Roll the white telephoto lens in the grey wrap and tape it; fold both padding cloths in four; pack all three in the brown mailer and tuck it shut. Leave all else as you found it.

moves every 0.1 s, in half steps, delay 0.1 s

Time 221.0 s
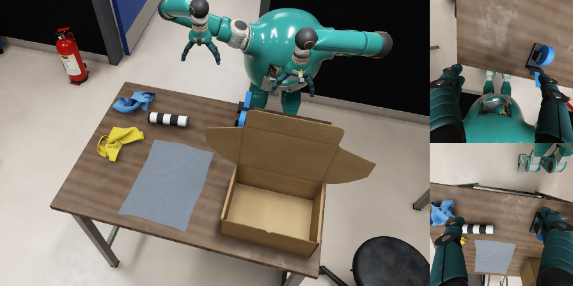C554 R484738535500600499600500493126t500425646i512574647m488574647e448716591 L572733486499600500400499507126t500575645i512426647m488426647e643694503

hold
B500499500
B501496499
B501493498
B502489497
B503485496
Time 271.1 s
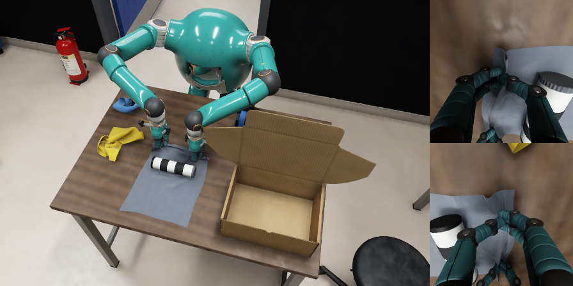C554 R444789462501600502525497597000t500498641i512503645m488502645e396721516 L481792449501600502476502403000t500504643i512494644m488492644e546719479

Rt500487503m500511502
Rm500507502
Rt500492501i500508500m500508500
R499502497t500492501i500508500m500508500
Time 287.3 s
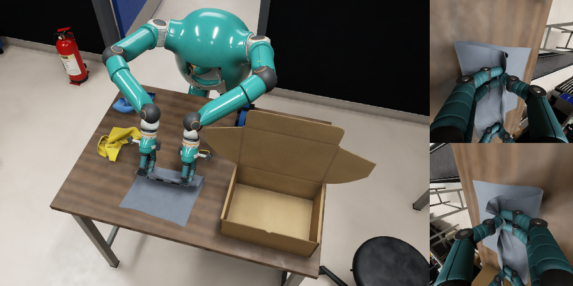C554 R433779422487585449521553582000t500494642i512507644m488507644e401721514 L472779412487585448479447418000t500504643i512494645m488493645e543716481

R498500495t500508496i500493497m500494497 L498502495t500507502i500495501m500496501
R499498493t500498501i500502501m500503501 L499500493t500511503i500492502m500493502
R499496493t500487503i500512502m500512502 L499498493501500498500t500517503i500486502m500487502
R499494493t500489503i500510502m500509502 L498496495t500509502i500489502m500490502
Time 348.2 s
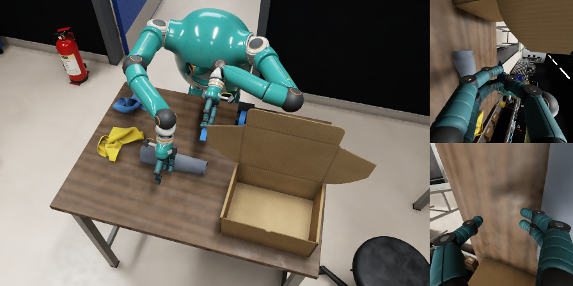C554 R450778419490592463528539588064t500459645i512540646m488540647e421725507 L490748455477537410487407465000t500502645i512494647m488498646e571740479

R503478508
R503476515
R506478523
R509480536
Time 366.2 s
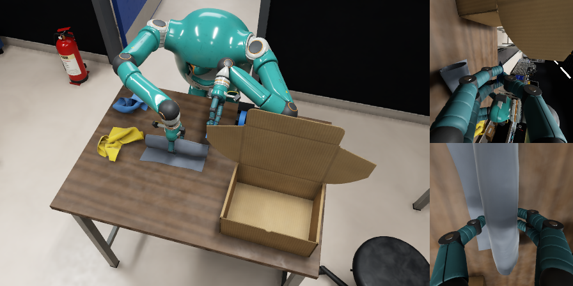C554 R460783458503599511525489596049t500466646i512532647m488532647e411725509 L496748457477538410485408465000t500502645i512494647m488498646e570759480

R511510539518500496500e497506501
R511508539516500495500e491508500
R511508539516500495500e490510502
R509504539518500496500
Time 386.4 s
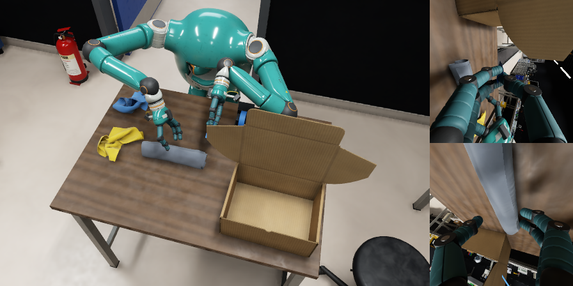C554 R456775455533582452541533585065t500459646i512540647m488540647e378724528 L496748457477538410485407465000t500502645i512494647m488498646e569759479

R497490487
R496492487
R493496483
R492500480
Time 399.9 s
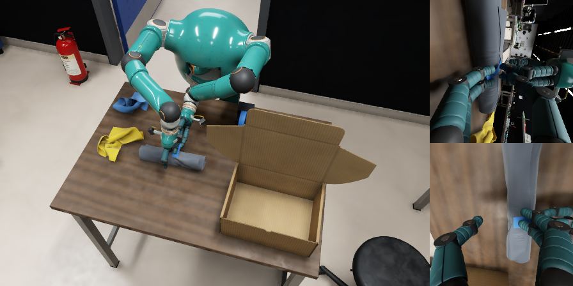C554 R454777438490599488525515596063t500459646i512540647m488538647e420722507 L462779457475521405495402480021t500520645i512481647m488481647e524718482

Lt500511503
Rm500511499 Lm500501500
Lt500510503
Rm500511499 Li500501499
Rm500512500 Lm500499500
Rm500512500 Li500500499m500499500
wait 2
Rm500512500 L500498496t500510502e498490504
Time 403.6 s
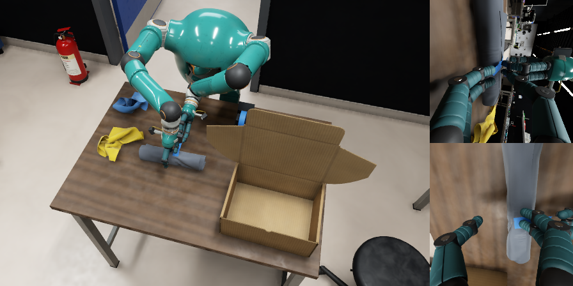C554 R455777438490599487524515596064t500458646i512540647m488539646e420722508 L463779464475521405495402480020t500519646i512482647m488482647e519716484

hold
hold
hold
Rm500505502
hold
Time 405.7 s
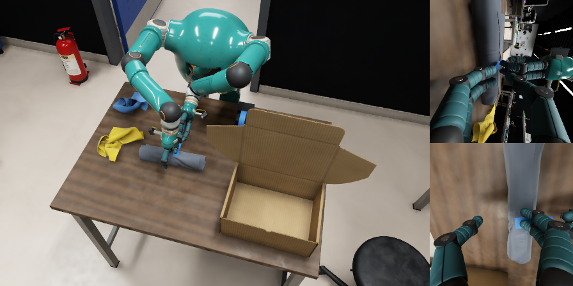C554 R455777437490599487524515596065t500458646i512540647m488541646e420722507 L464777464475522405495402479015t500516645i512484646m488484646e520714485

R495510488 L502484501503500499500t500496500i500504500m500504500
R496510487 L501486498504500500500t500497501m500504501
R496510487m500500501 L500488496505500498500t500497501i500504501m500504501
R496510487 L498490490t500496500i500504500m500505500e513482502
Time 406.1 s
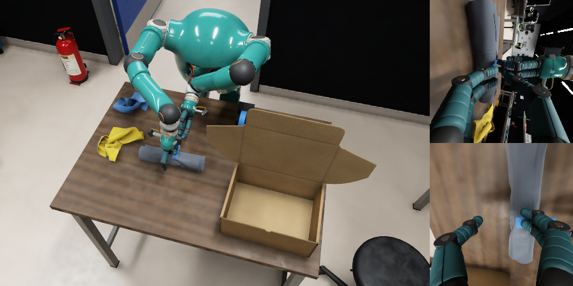C554 R454777435490599487524515596066t500458646i512540647m488542646e423723507 L464774464476524406494403476008t500513645i512487646m488488647e523711485

R497510489 L498490486503500499500t500495500i500505500m500506500e512484504
R497510489 L498492481503500499500t500495500i500505500m500506500e513490502
R496510491m500502501 L498496483503500499500t500495500i500505500
R498508495m500504501 L497496487t500499500i500502500m500501499
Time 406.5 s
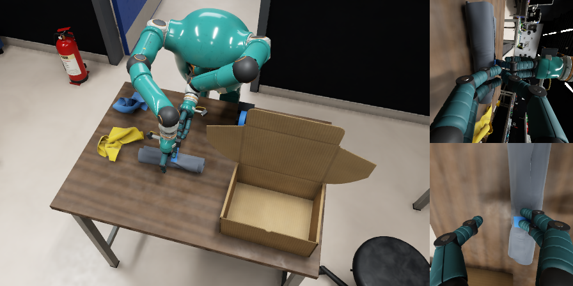C554 R453778433490599487524515596064t500459646i512540647m488538646e425725506 L464772461476527407493404474000t500508646i512492647m488494647e526708485

R499506497 L500498491t500496498i500503499m500504498
Rm500505501 Lt500493497i500505498m500506497
Rm500506501 L499500497
Lt500497499i500502499m500503499
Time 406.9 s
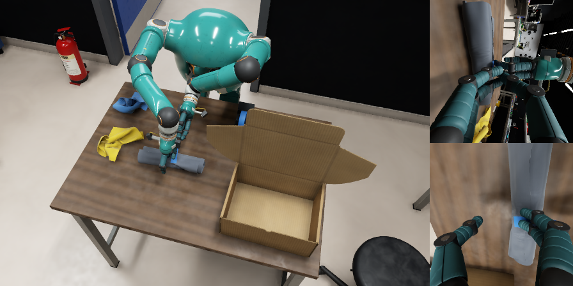C554 R453778432490599487524515596063t500459646i512540647m488538647e426725506 L464771459476527407493404474000t500504645i512495646m488496646e527708485

Rm500506501 Lt500499500i500501500
L500502500
Rm500507501
R500506500 Lt500498499
Lm500502499
R500506500m500507501
Rm500508501
Rm500508500
hold
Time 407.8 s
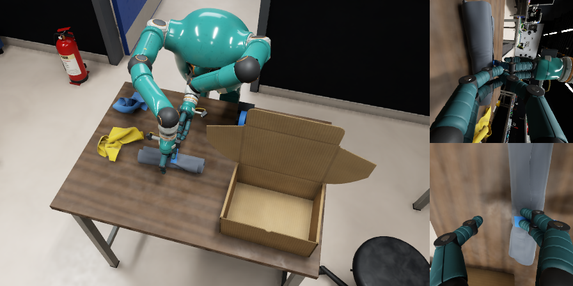C554 R453778432490599487524515596064t500459646i512540647m488539647e426725506 L464772459476527407493404474000t500505645i512495646m488496646e527708485

hold
hold
hold
hold
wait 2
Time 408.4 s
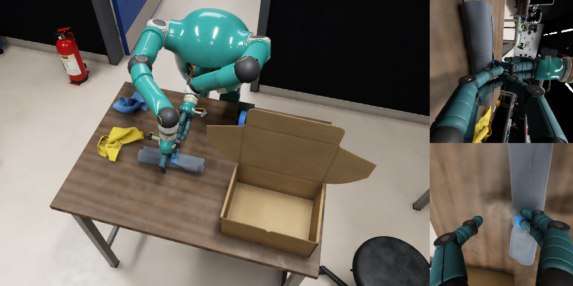C554 R453778432490599487524515596064t500459646i512540647m488540647e426725506 L464772459476527407493404474000t500505645i512495646m488496646e527708485

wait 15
Rm500506501
hold
hold
hold
hold
hold
hold
hold
hold
hold
hold
hold
hold
hold
L499500497
L498500495503500499500
L497500489
L497500485
L496504482
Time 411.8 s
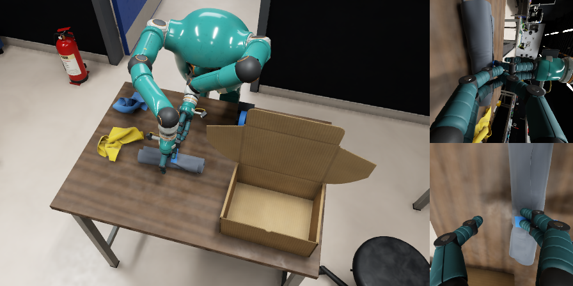C554 R453778432490599487524515596064t500459646i512540647m488540647e426725506 L463772459476528407493404473000t500505645i512495646m488496646e528708485

L496504482503500499500
L496504482
L494506481503500499500
L496508482503500499500
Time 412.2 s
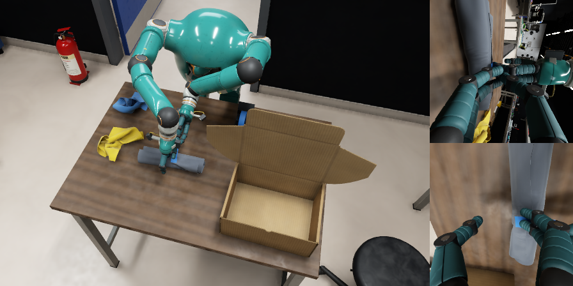C554 R453778432490599487524515596064t500459646i512540647m488540647e426725506 L462772455476529407493404472000t500505645i512495646m488496646e529709484

L496510487503500499500e500500500
L497514492503500499500
L498518495504500500500
L500522496t500497499i500502499m500504499
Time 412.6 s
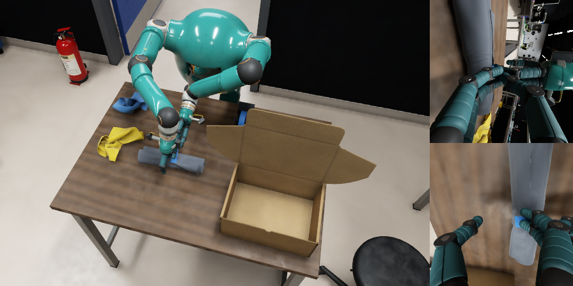C554 R453778432490599487524515596064t500459646i512540647m488540647e426725506 L461774452476531408492405470000t500505645i512495646m488496646e529710484

L500522496503500499500t500494497i500504498m500506498
L498522495
Rm500507500 L498518495503500499500
L498514495t500495498
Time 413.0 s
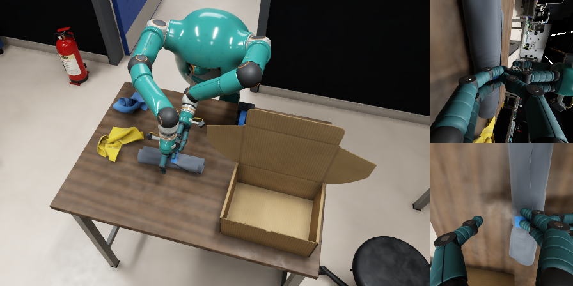C554 R453778432490599487524515596064t500459646i512540647m488540647e426725506 L461779451477533409492406468000t500504645i512495646m488497646e529713483

L498510495
L498508495
L498506495
hold
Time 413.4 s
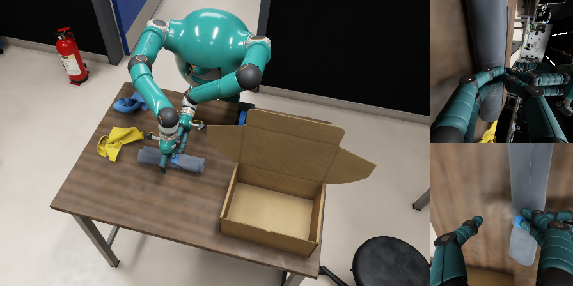C554 R453778432490599487524515596065t500459646i512540647m488540646e426725506 L461781449477534409492406467000t500504645i512496646m488497646e529714482

Rm500507501
hold
hold
hold
hold
hold
Rm500508501
hold
hold
hold
hold
Rm500509501
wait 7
Rm500509500
hold
hold
hold
hold
hold
hold
Rm500510500
hold
hold
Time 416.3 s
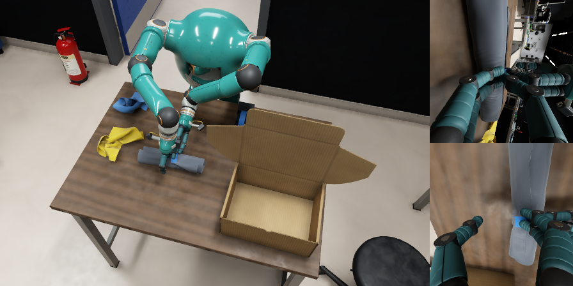C554 R453778432490599487524515596064t500459646i512540647m488540647e426725506 L461781449477534409492406467000t500504645i512497645m488498646e529715482

hold
hold
Rm500509501
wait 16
L500504500
L500504500503500499500
L499504502e496494503
Rm500509500 L501504503503500499500
L501506503505500498500
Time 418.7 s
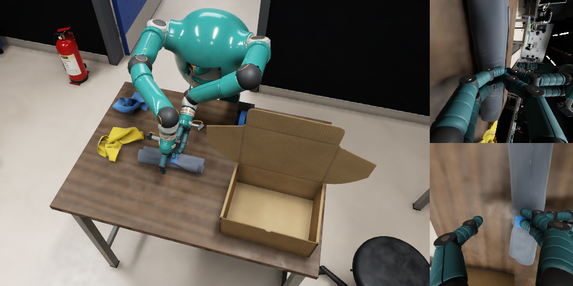C554 R453778432490599487524515596065t500459646i512540647m488541647e426725506 L461782450477535409491406466000t500504645i512497645m488498646e529714482

L501506503
L501506503505500498500
Rm500506501 L501508503505500498500
Rm500505501 L501508503505500498500
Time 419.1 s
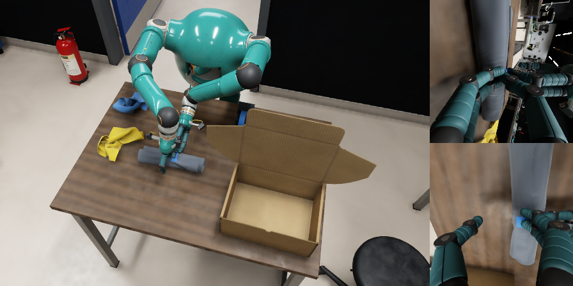C554 R453778432490599487524515596066t500459646i512540647m488543646e426725506 L461782451477538410491407463000t500505645i512497645m488498646e529713482

Rm500504501 L501510503505500498500
Rm500503501 L502508501505500498500
L502510501505500498500
Rm500502501 L502510501505500498500
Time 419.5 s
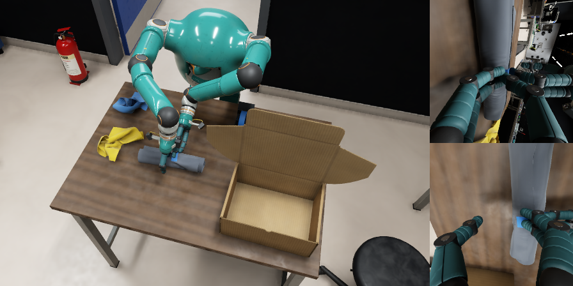C554 R453778432490599487524515596066t500459646i512540647m488543646e426725506 L461783451477541412490409461000t500505645i512498645m488499646e530713482

Rm500502501 L502510501505500498500
Rm500501501 L500510500505500498500
Rm500501501 L500510500505500498500
Rm500500501 L500510500505500498500
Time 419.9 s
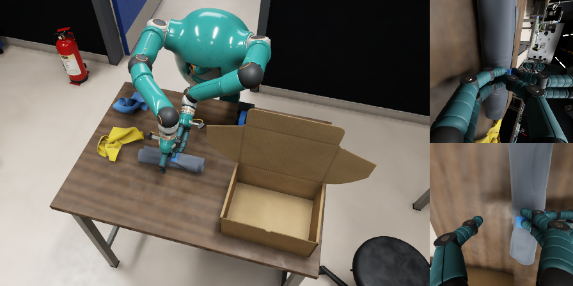C554 R453778432490599487524515596066t500459646i512540647m488542647e426725506 L461783452477543413489410458000t500505645i512498645m488500645e530713482

L502512501505500498500
L501512498505500498500
L501512498505500498500
L503512499507500499500
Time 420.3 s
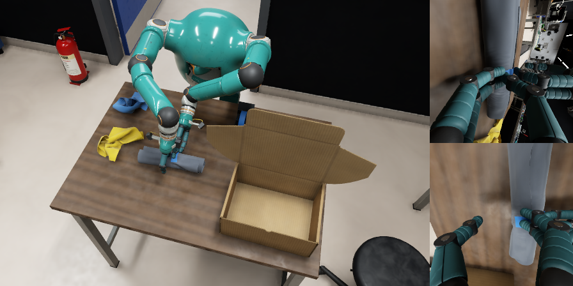C554 R453778432490599487524515596064t500459646i512540647m488540647e426725506 L461784452478545414489411456000t500506645i512498645m488500645e531713482

L502512501508500497500
L501514498
L501514498506500496500
L501516498
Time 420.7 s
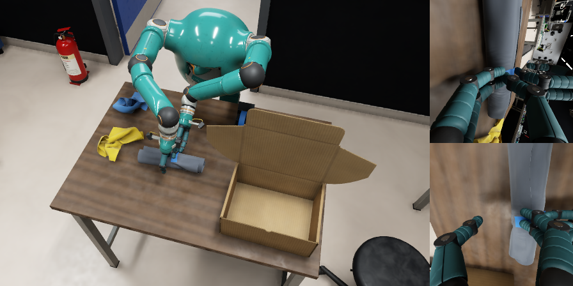C554 R453778432490599487524515596064t500459646i512540647m488540647e426725506 L461784452478548415488412453000t500506646i512498645m488500645e531713482

L501516498508500497500
L501518498508500497500
Rm500502500 L502518496508500497500
L502520496508500497500
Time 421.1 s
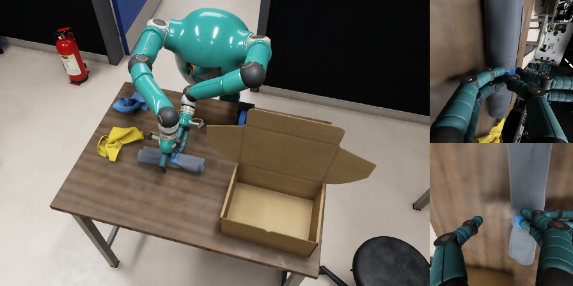C554 R453778432490599487524515596064t500459646i512540647m488540647e426725506 L461784453478550416488414451000t500507646i512498645m488501645e532712482

L502520496508500497500e497500501
L500522496508500497500
L500524496509500496500
L503524495509500496500
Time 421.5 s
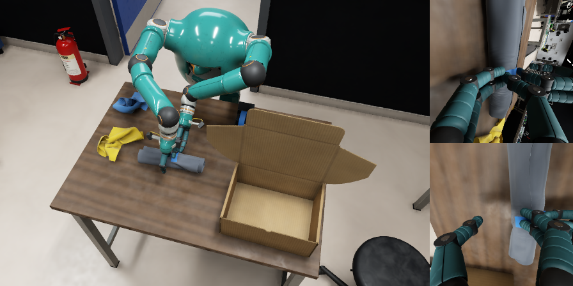C554 R453778432490599487524515596064t500459646i512540647m488540646e426725506 L461785453478552418488415449000t500508646i512498645m488501645e532711482

L501524494
L501526494508500497500
L501526494509500496500
hold
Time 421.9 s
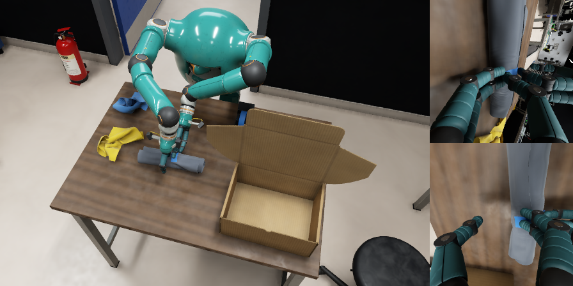C554 R453778432490599487524515596064t500459646i512540647m488540646e426725506 L461785453479554419487416448000t500510646i512498645m488501645e533711482

L501526494
Rm500503501
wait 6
Rm500504501 L503526499
L505524507
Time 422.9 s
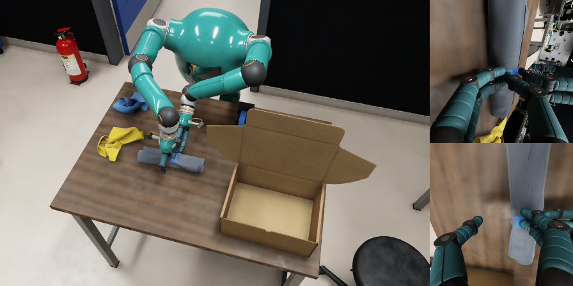C554 R453778432490599487524515596064t500459646i512540647m488539646e426725506 L461785453479555419486416447000t500510647i512498645m488501645e533711482

L508518515
L511512522
Rm500498501 L512504524
Rm500496501 L514492521
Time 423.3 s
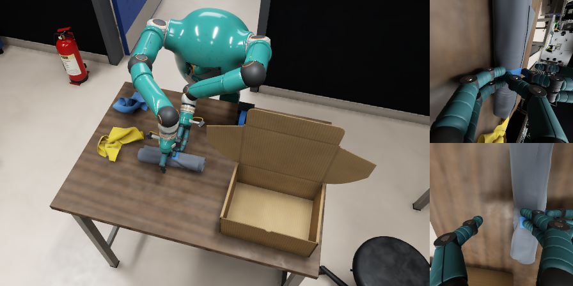C554 R453777432490599488524515596067t500459646i512540647m488546646e426725506 L462786455479556420486417446000t500511647i512499645m488501645e533712482

Rm500494501 L514484521
Rm500495501 L513474518e511474510
Rm500497500 L511476513
Rm500499499 L510484507t500495497i500501500m500500499
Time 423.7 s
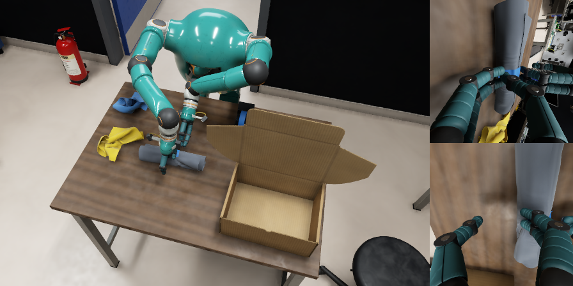C554 R453779432489599487524515596065t500459646i512540647m488541648e426725506 L465783461479557421485418445000t500506646i512497645m488499645e535708484

L504492505i500501500
Lm500501500
L500500500t500496498i500500501m500501500
Lm500501500
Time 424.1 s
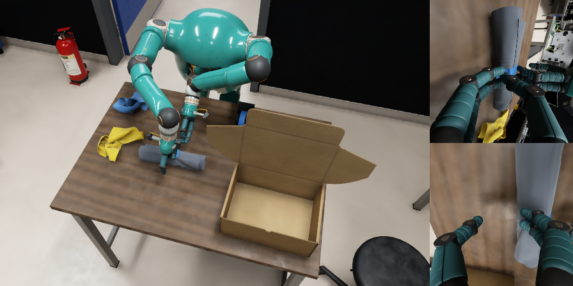C554 R453779432489599487524515596064t500459646i512540647m488540647e426725506 L467781462479557421485418445000t500506645i512497645m488498645e536706484

hold
L496506498502500501500t500497499
L495510497503500499500i500500499
L490514497503500499500m500500501
L487518498504500500500
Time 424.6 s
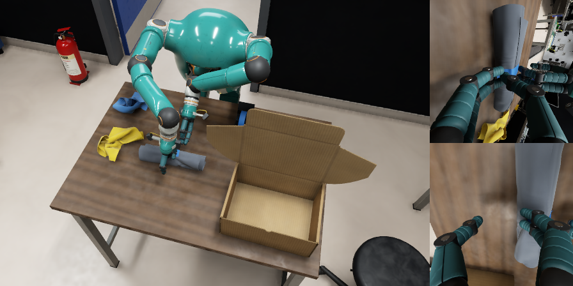C554 R453779432489599487524516596064t500459646i512540647m488540647e426725506 L466782461480558421485419444000t500506646i512496646m488498645e536707484

L487520498505500498500m500501500
L488520496
L490516497503500499500m500501499
L492512498503500499500
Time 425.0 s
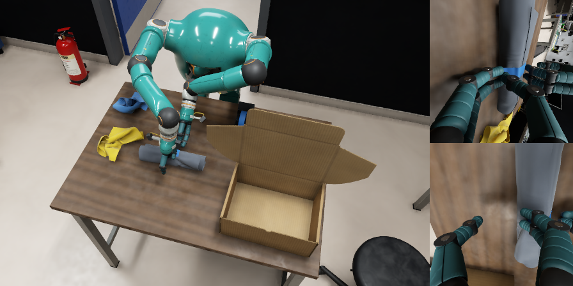C554 R453779432489599487524515596064t500459646i512540647m488540647e426725506 L464786461480560423485420442000t500506646i512496646m488498646e533710483

L496506500
Lm500501500
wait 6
L500500496
L499502493e499496502
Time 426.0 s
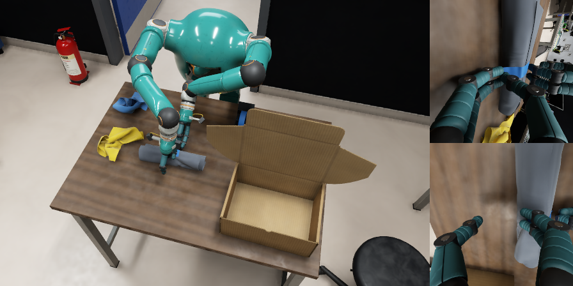C554 R453779432489599487524515596064t500459646i512540647m488540647e426725506 L462787461480561423484421441000t500506646i512496646m488497646e532711483

L497502492
L496500494
L497502492
L497502492
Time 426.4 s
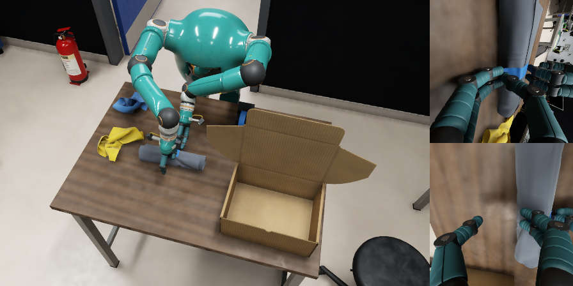C554 R453779432489599487524515596064t500459646i512540647m488540647e426725506 L462788459480561423484421441000t500506646i512496646m488497646e532710483

L497502492
L497500492t500495498i500502500m500503499
L499500493t500493497i500503499m500505498
L499500493
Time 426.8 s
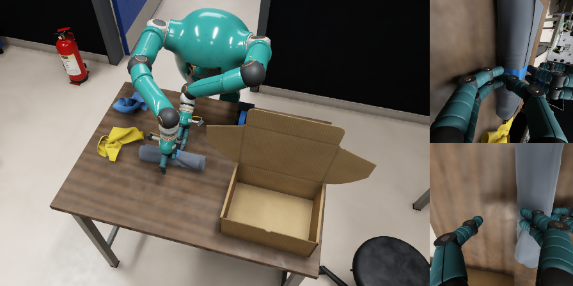C554 R453779432489599487524515596064t500459646i512540647m488540647e426725506 L462788457480561423484421441000t500505646i512496646m488498646e532711483

L497502492
L497502492
L497502492
L497502492
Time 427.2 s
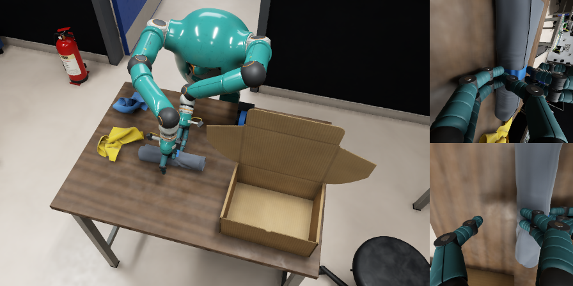C554 R453779432489599487524516596064t500459646i512540647m488540647e426725506 L461788456480561424484421441000t500504645i512496646m488498646e532711482

L497502489
hold
L498502495
hold
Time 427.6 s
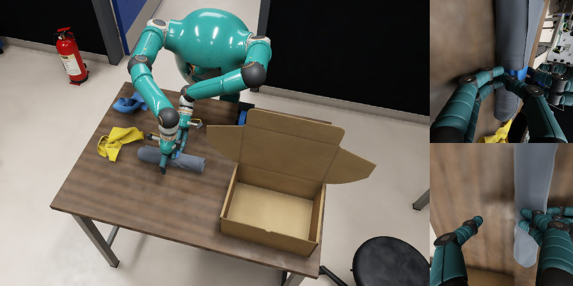C554 R453779432489599487524516596064t500459646i512540647m488538646e426725506 L461788454480561423484421441000t500504645i512496646m488498646e533712482

Rm500503500
hold
hold
Rm500504501
hold
Rm500505501 L499500497
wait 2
Rm500506500
hold
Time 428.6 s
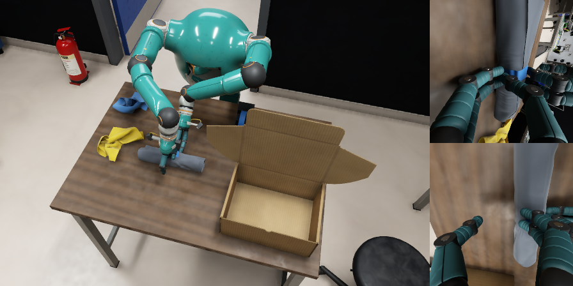C554 R453778432489599487524515596064t500459646i512540647m488539647e426725506 L461788454480561424484421441000t500504645i512496646m488498646e533712482

hold
Rm500506500
Rm500507500
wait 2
Rm500507500
hold
Rm500508500
L500500500
R499500497 L502498505
R499496497498500499500 L503494511
R500492496 L508492520e502486505
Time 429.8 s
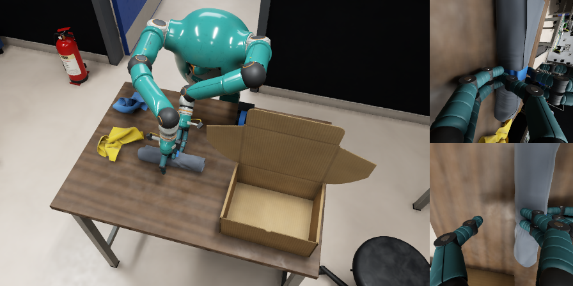C554 R453778432489599487524515596065t500459646i512540647m488541646e426725506 L461788455480561423484421441000t500504645i512496646m488498646e533712482

R500490496 L511488526
R502490496498500499500m500500501 L516484531
R501488498496500498500t500502500i500498500m500499500 L519480532503500499500
R502488505494500499500t500500499i500501500m500499500 L525474531507500499500t500499498i500500499m500501499
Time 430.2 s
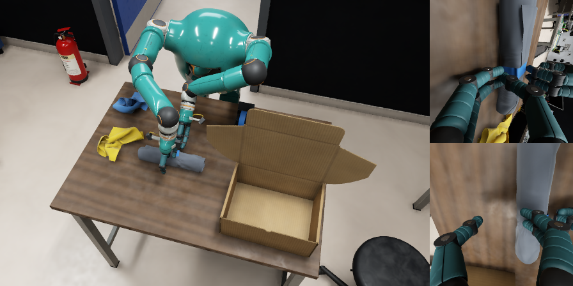C554 R453777431490598486524516596067t500459646i512540647m488546647e427725506 L463786460480561423484421441000t500504645i512496646m488498646e533709483

R504488518494500499500t500499500m500496500 L529466526513500497500t500504499i500496500m500495500
R509488536492500498500m500496500 L534460522515500497500t500509500i500491501m500490501e548460516
R515490550492498498500t500498500i500502500m500497500 L537458519516500495500t500507501i500494501m500492501
R515492557492498498500 L541456517517500493500t500509501i500491501m500490501
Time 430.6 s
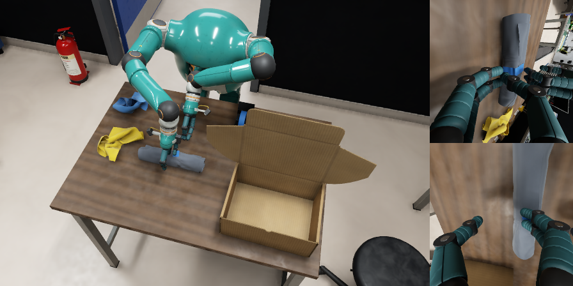C554 R454774435491598481524521595066t500458646i512540647m488543647e419721508 L469779466481567429483426435000t500508644i512493646m488494646e542703486

R515494555492500498500 L542458515519500494500
R510496541492500498500t500499500i500501500 L539460511519498494500t500507500i500493500m500493500
R508498529495500497500 L536464509519498494500m500495500
R505500516496500500500 L534468508519500494500t500505500i500495500m500494500e554500510
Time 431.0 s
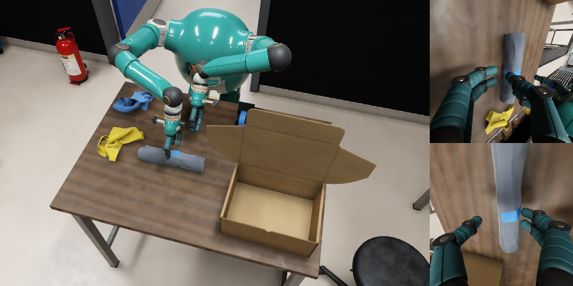C554 R457773445492596474524527593068t500457645i512542647m488542647e408716512 L478770470484577438481436426015t500517645i512485647m488485647e555697490

R504502509496500500500 L531470509521500495500t500505500i500495500m500495500e549510505
R503506504496500500500e498492504 L530472507521500495500t500505500i500495500m500495500
R501506503496500500500 L528472507521500495500t500505500i500495500m500495500
R502506505496500503500 L527472509521500495500t500504500i500495500m500495500e529508504
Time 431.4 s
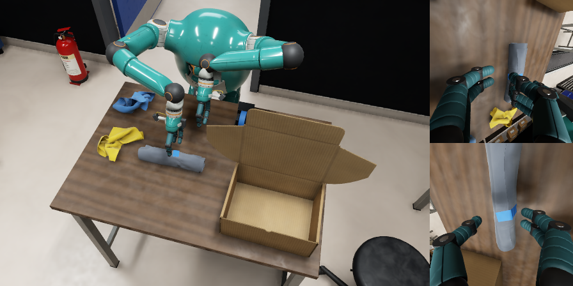C554 R458773448492595470524531592068t500457645i512542647m488542647e406715514 L485763472487586451478449417026t500523645i512479646m488479647e565697492

R502508505496500503500 L528474507522500493500t500505500i500495500m500495500e526516498
R504512502495500502500 L527478505522500493500i500496500m500496500
R502514501 L525480504519498494500t500505500i500495500m500495500
R499512502497500501500 L521482502516498495500
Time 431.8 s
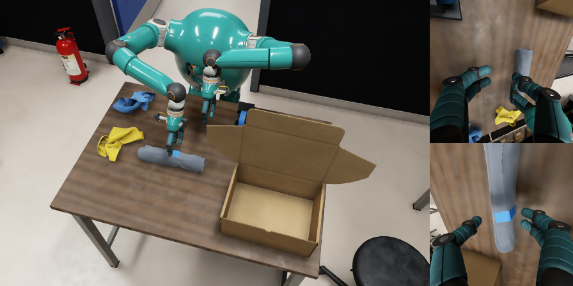C554 R459775449491594467524534591068t500457645i512542647m488542647e406714514 L491758474490593465476464410037t500528645i512474646m488474647e571699492

R499512502497500501500 L517486502516500495500t500503500i500496500m500496500
R500512500497500501500 L515490501513500496500t500502500m500498500
R500510500497500501500 L511492501511500497500t500502500m500498500
R502508501 L509496500508500497500
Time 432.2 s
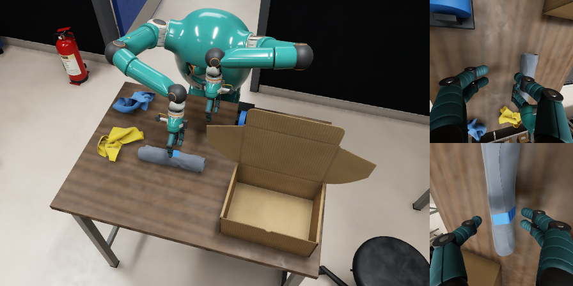C554 R459777449491593465524536590068t500457645i512542647m488542647e405715514 L495755475494597476476475406045t500532646i512469647m488469647e574700493

R500504500498500499500 L504498500
R500502500
hold
hold
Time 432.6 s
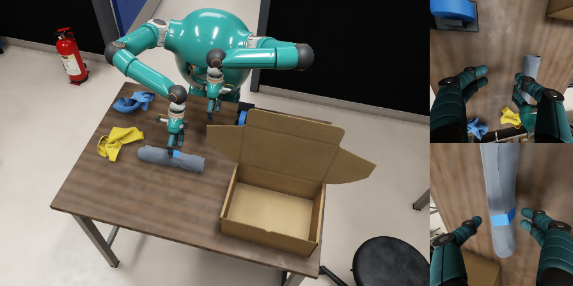C554 R459778449491593464524537590068t500457645i512542647m488542647e405715514 L497754475495598480475479405047t500533645i512469647m488468647e574700493

R498504499
R499510497
R498516495
R499518493
